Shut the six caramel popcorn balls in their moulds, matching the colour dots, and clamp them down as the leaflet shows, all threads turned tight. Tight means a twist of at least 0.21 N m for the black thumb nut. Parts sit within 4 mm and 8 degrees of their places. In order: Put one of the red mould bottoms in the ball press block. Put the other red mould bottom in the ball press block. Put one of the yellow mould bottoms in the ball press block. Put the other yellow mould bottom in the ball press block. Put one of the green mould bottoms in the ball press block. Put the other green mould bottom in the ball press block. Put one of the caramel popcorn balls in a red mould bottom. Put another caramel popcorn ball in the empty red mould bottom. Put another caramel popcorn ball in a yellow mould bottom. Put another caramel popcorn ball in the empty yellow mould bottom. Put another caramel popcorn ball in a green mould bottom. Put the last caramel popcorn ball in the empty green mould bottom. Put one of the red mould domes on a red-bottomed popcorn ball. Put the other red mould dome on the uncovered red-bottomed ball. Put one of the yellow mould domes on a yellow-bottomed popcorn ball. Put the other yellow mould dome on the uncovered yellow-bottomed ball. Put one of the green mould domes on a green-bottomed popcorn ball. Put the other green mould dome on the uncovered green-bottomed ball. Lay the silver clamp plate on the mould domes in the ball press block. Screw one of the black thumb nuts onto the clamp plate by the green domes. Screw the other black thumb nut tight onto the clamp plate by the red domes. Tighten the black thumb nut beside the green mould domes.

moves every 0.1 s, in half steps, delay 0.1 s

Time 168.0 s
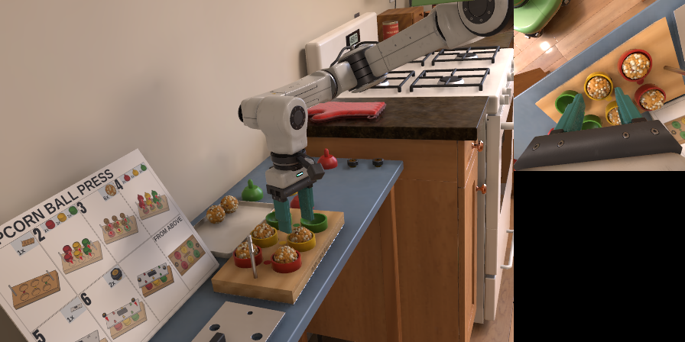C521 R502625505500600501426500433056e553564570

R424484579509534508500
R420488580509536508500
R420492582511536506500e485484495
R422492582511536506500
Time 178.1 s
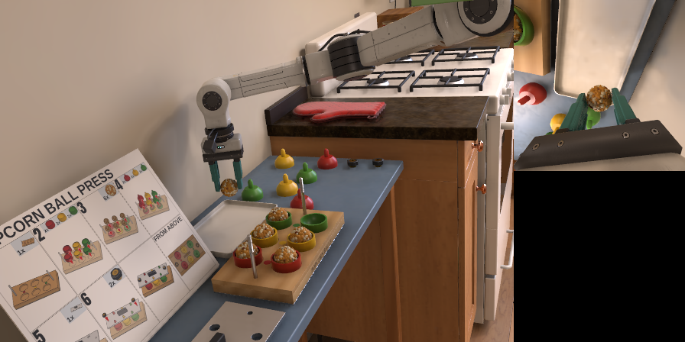C521 R466624565500600500400500503045e547557569

R569454440498500500497
R574466433
R576474431
R576474429500500498500
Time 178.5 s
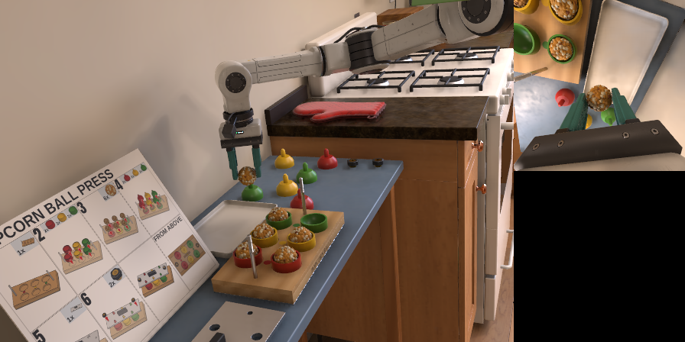C521 R480615552499600500400499503045e558556577

R576474429e532512513
R576474429e527514508
R576480429e523514506
R576488429e517498509
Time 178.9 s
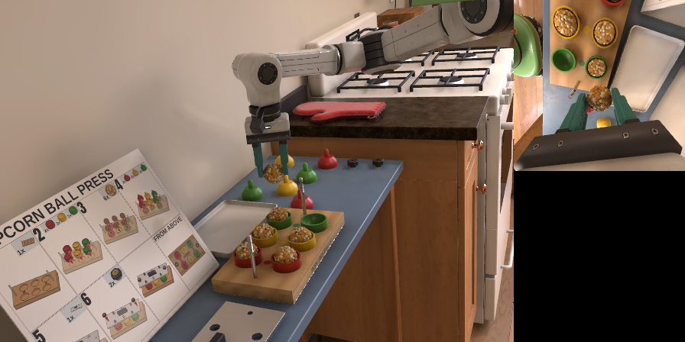C521 R496610537499600501400499503045e566558581

R572508433e513492510
R565538440
R550560455
R529566474
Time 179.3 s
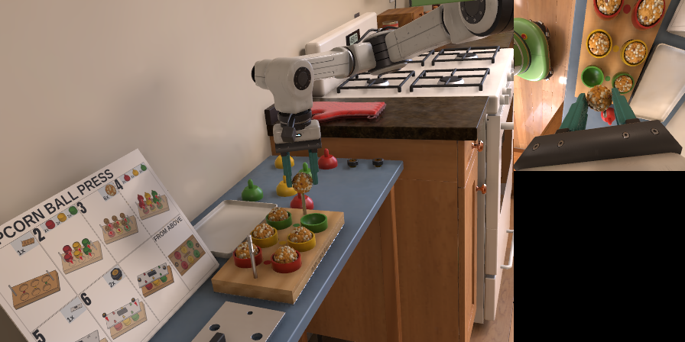C521 R511614524500600501400500503045e569559582

R512552488
R503530494
R500512500
hold
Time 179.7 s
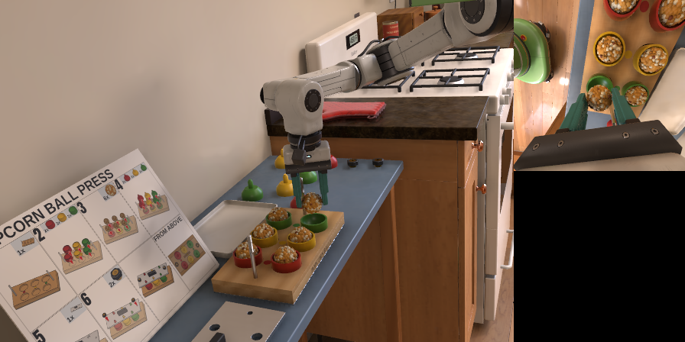C521 R513624521500600500400500503045e571565580

hold
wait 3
R500512500
R500526500
R500530498
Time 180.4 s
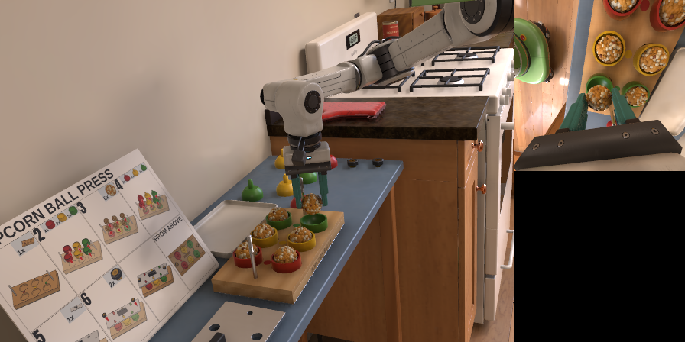C521 R513625522500600500400500503045e571565580

R500528498
R500524500e509518495
R500518502498500500511
R500510500
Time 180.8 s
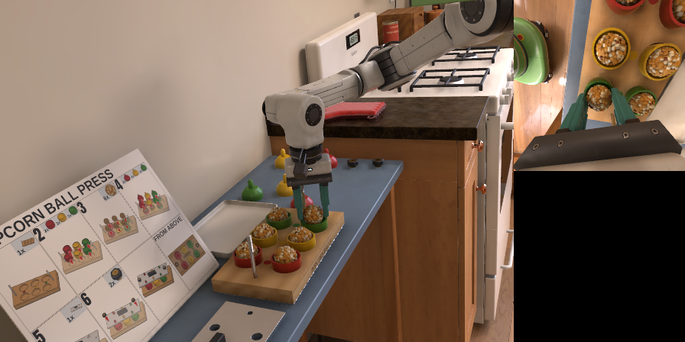C521 R513631521500600500400500503045e572568579

hold
hold
hold
hold
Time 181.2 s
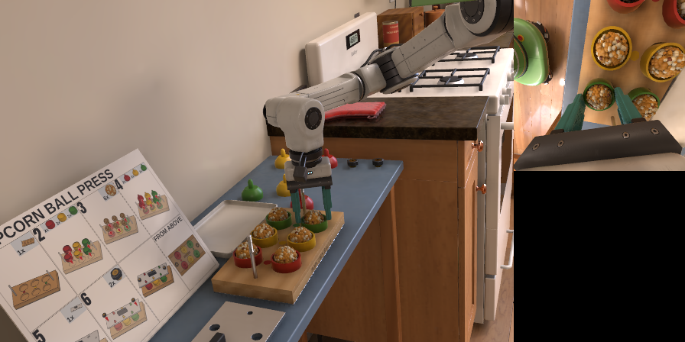C521 R513632521500600499400500503056e573570579

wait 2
R500472500
R500442502502500500497
R500418510500498500500
R498410522500496500500e499454520
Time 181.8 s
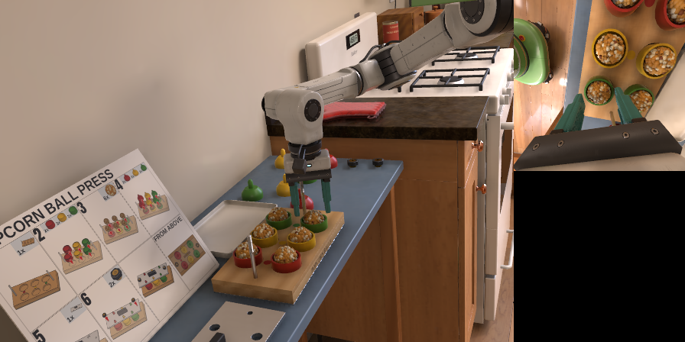C521 R513626522500600500400500503056e572566580

R495416546500496500497e514454525
R493434568500496500497e528458527
R492466588500496500497
R490496598500496500497
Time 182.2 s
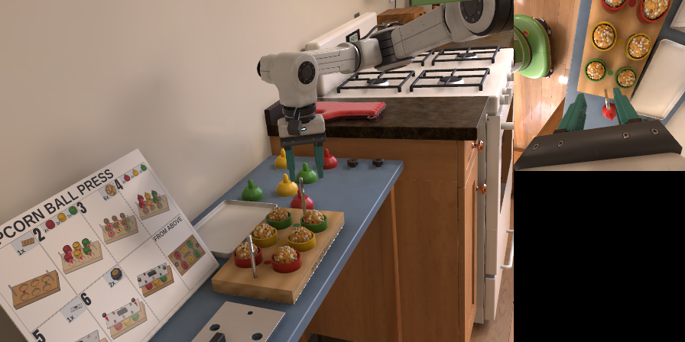C521 R512609531500600500400500500050e574557585

R488518601500496498497
R490532598500496498497
R492550588502496500497
R492564574502496502497e525528496
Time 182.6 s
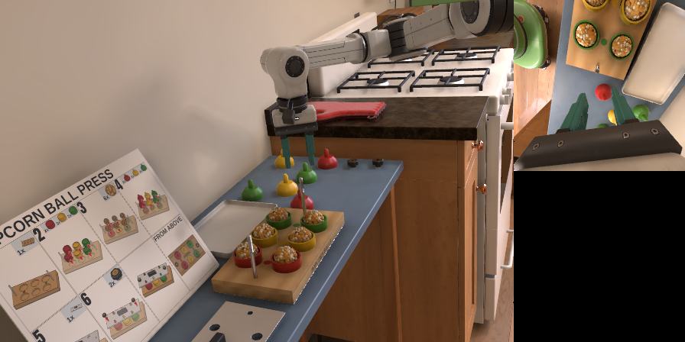C521 R510612552501600500400501497044e584554589

R494568550500496500497
R497562528500498500497
R500542512502498500497
R499518504
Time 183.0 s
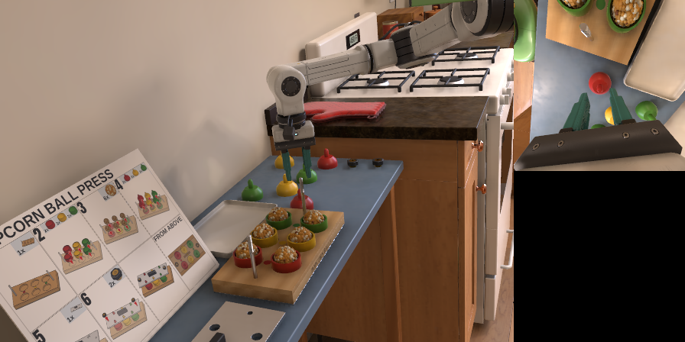C521 R509626563501600500400501495038e587559587

R500506500
hold
hold
hold
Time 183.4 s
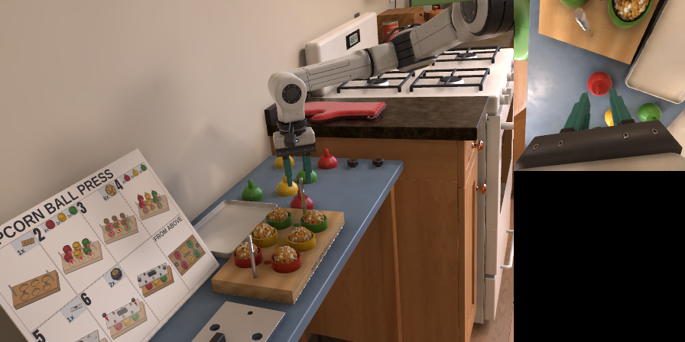C521 R509628564500600500400500494036e587560587

hold
R500514498500502502500
R498530498
R500536498
R500532498498500500464
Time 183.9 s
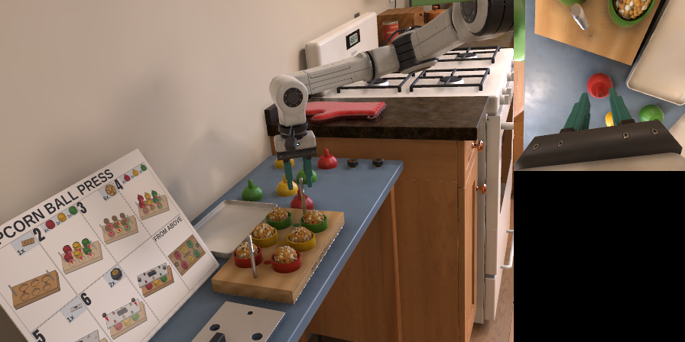C521 R509632564500600500400500495036e588562586

R500524498
R500516500
hold
hold
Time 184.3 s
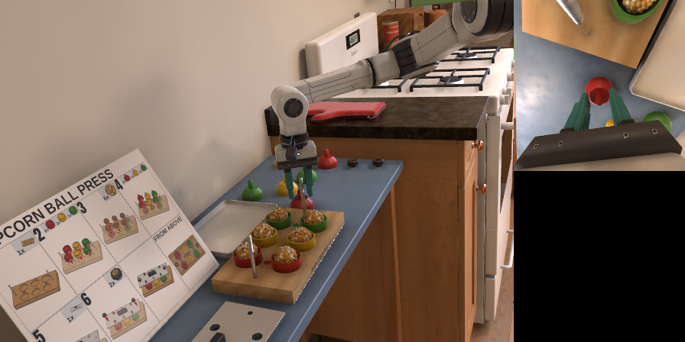C521 R508637563500600499400500495032e587565585

hold
hold
hold
hold
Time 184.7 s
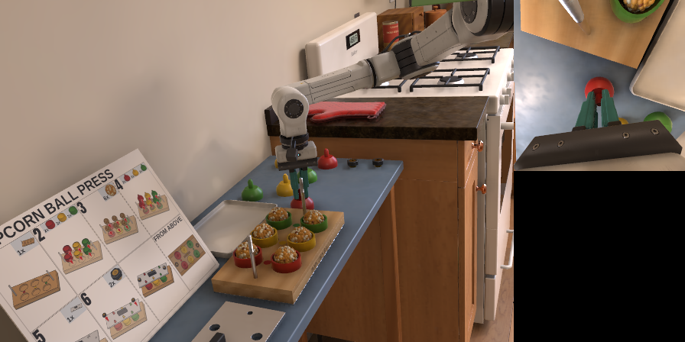C521 R509637564500600499400500495013e588565585

R500470500
R498436498e500476510
R497408493
R495398483
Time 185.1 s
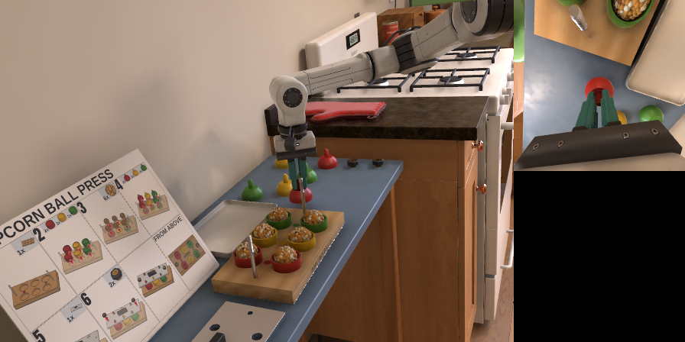C521 R508628563500600499400499495013e588562586

R487396469
R481402454
R472418435e444466495
R465440419e426480482
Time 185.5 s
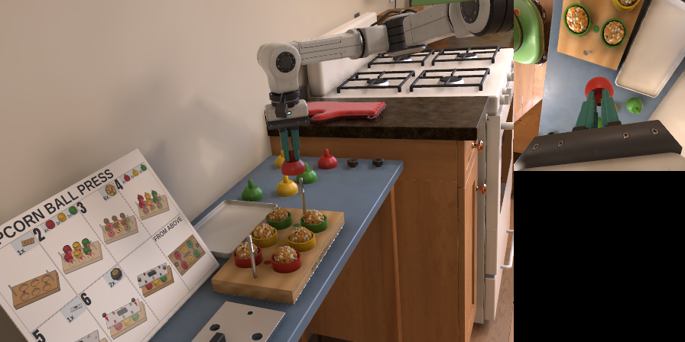C521 R505607556500600500400500495013e583551589

R459468406e417492472
R456490400e416498466
R456510398e414510456
R456522400
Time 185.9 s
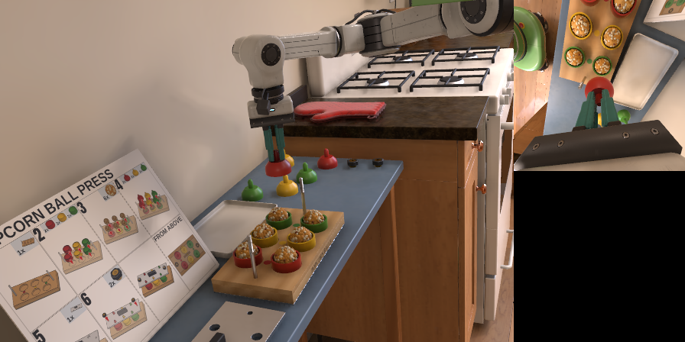C521 R496601536500600500400500495013e566549584

R455530402
R457534402
R457536402
R457536404e432522430
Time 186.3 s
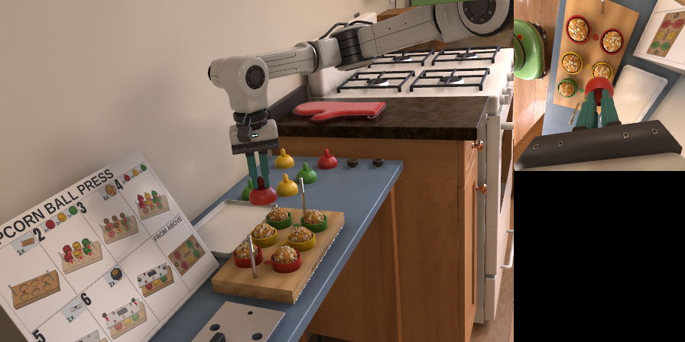C521 R486608514500600500400500495013e549552573

R460534410502498500500e441524430
R466530422e449514437
R476518446500500502500e468506458
R488510472
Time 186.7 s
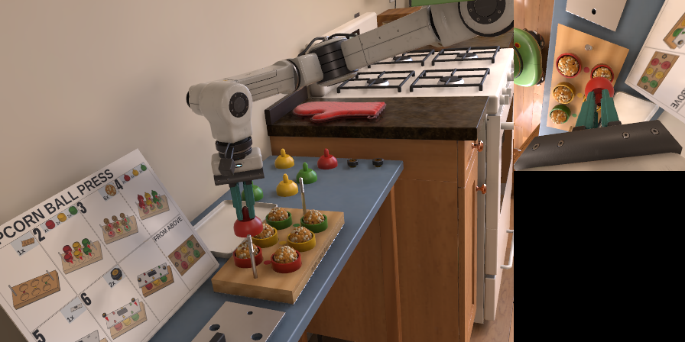C521 R478615496501600501400501494013e535555558

R496502489
hold
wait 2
R500500500
hold
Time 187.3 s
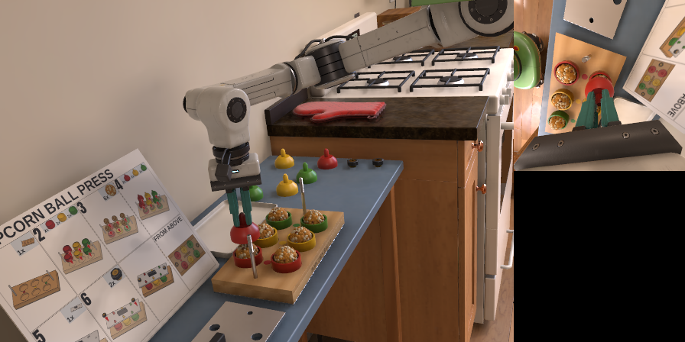C521 R477616494500600500400500495013e533556555

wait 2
R500512500
R498524502
R498530502
R500530500
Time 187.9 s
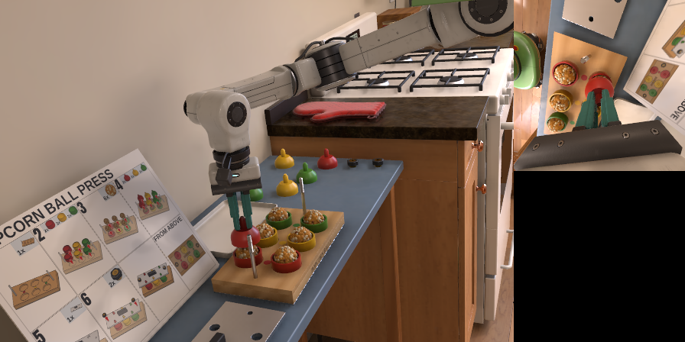C521 R477619494500600500400500494013e533557555

R502526498
R500520500500500500515
R500510500
R500502500
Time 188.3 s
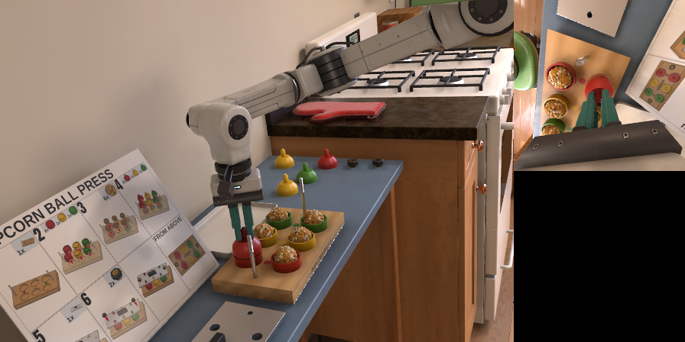C521 R477624494500600500400500495013e534560554

R500500500
hold
hold
hold
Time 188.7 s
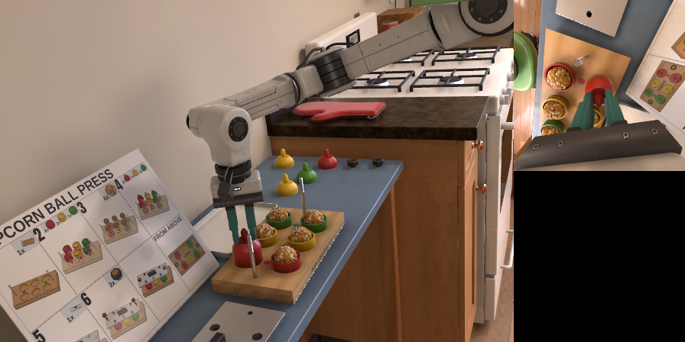C521 R477625494500600500400500495028e534560554

hold
R502470502
R503440509500500500508
R513432534
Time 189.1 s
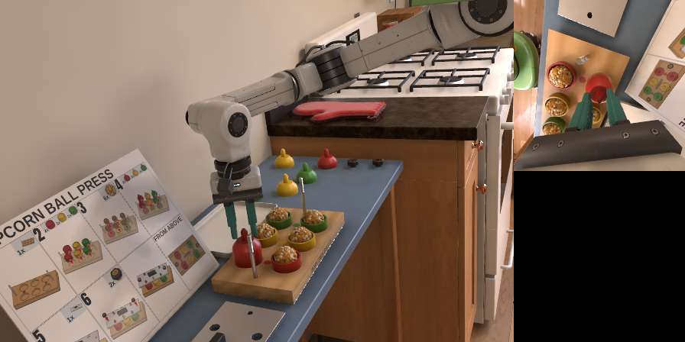C521 R477621495500600500400500495028e533559554

R526444563e536480554
R536466587
R541488598
R542502602
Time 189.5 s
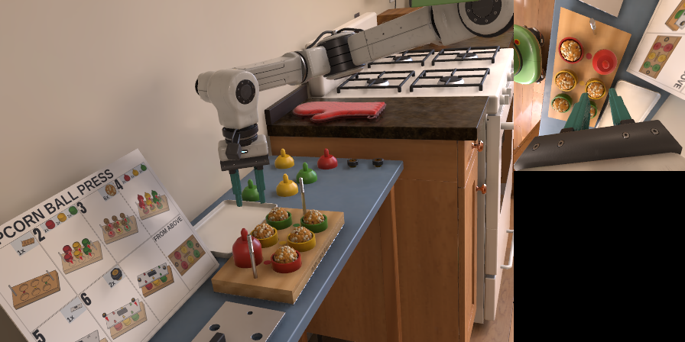C521 R483611509500600500400500495036e540554565

R542504602
R542502604e578502553
R542500604e579502547
R542502602
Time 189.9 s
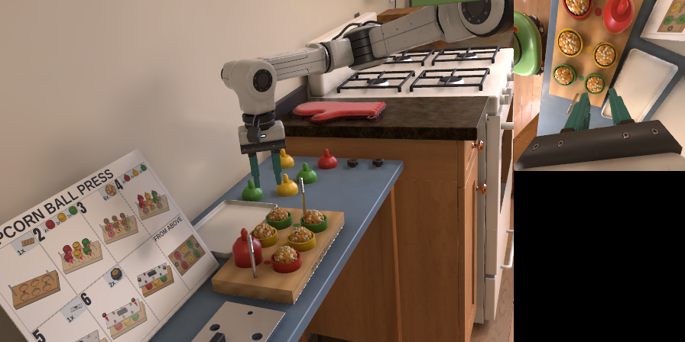C521 R492611531500600500400500495036e557554578

R542502602
R542502602
R542502604
R540500604e571496522
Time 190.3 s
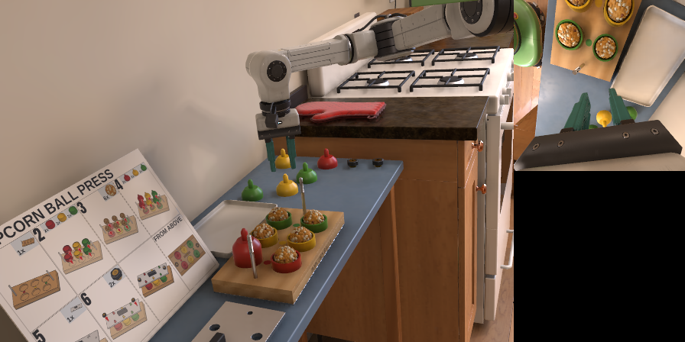C521 R501612553500600500400500494036e575552586

R540500602
R542502602
R542502604
R542502602
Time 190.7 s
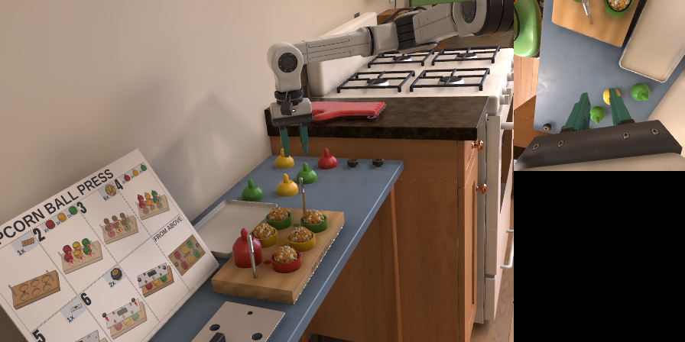C521 R510612575500600500400500495036e590551590

R542502602e550496506
R542502604e546498503
R542502602
R540506602
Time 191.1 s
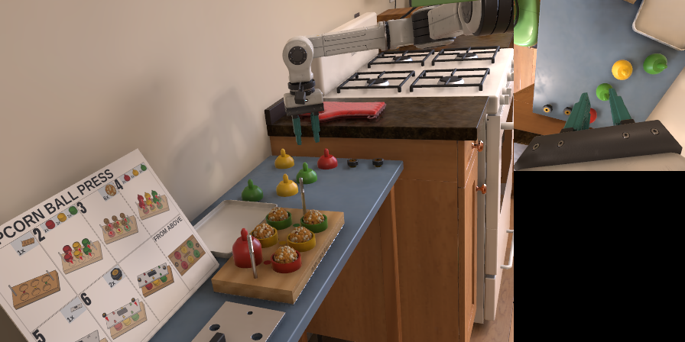C521 R519613597500600499400500495036e601550592

R540514600
R539530598
R538542591
R530554576
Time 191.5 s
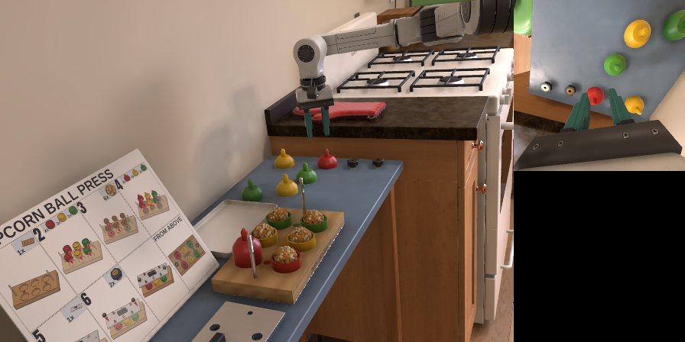C521 R528618618500600499400500495036e606549592

R525556559
R515542535
R505524517
hold
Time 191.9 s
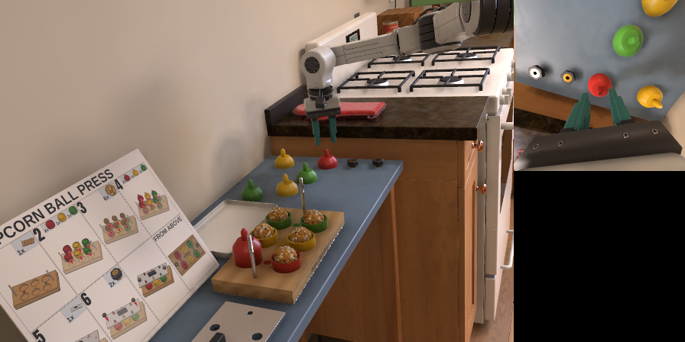C521 R533627629500600499400500495036e604553591

R500504500
hold
hold
hold
R500514500
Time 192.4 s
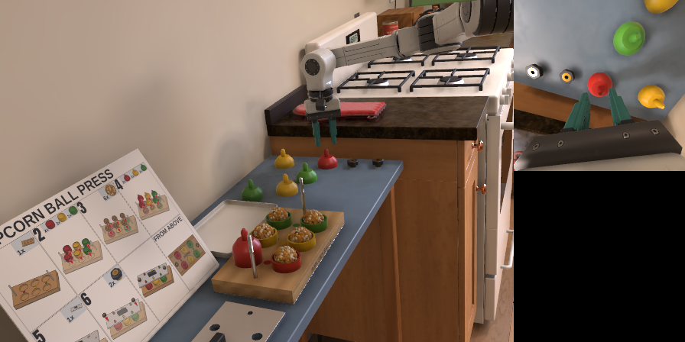C521 R533628630500600500400500495036e604553591

R498528500
R498536500
R500532500502500500464
R500524500
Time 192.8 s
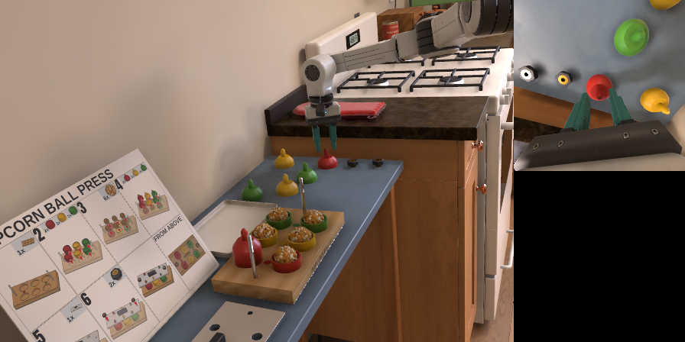C521 R532633630500600500400500495036e603556590

R500516500
hold
hold
hold
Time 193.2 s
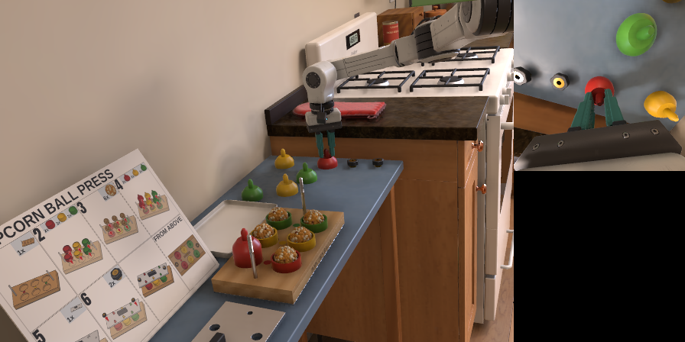C521 R533637630500600501400500495017e602558589

hold
hold
R500500500
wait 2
R500470498
R499438492e513476510
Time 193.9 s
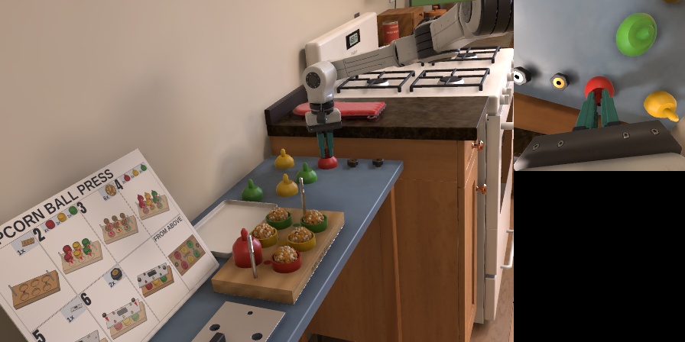C521 R533637630500600501400500495013e602558589

R494416475e518468511
R489416454e523466510
R483430428e519472507
R478450409e510484504
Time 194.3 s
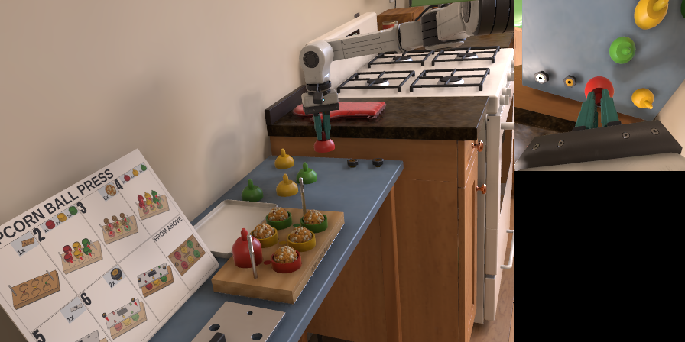C521 R531620623500600501400500495013e607551591

R474466397
R475474395
R475478393
R473478392
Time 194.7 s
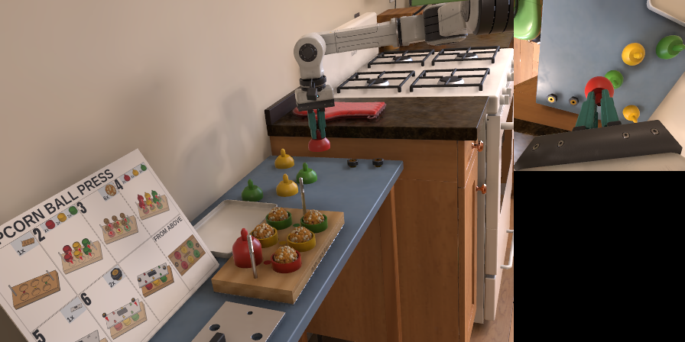C521 R525613601500600501400500495013e608549592

R473476392e472504499
R475476395
R475478395498500500500
R475476395
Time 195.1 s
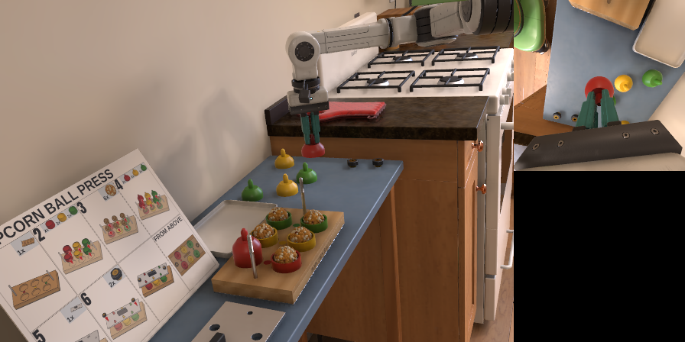C521 R519608578500600501400500495013e602549592

R475476395
R475476395e437502492
R475478393e427504486
R475478393e424502484
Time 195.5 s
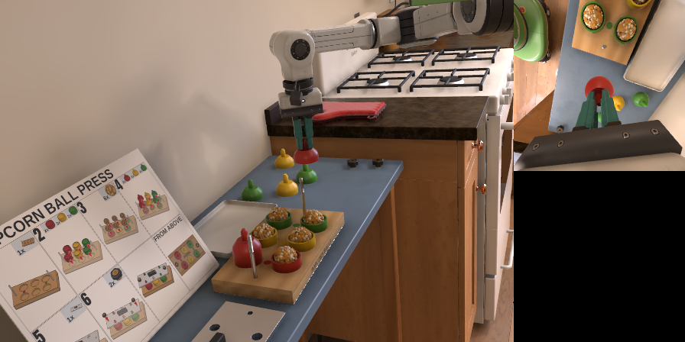C521 R514603556500600501400500495013e590548591

R473476394e418498479
R475476395
R475476395
R475478395
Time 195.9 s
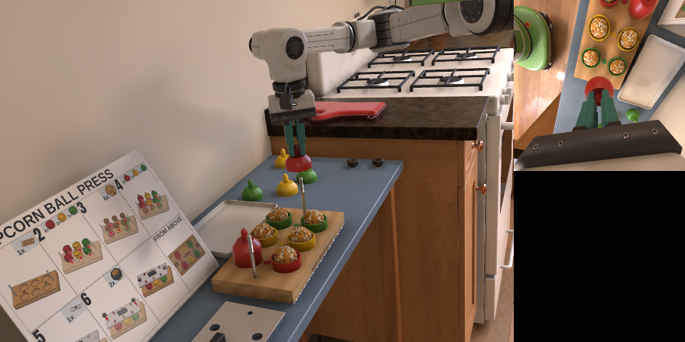C521 R508598533500600501400500495013e573547587

R475482393
R475490393e410502445
R475506395e418512442
R474526398e425524435
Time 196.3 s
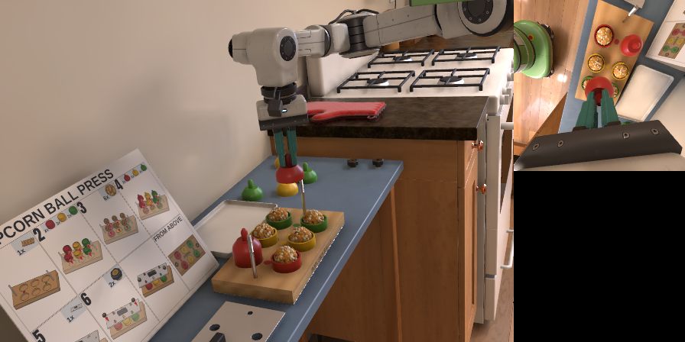C521 R502595510500600501400500495013e553546577

R479548407e439530437
R481566418
R484574435
R488570451
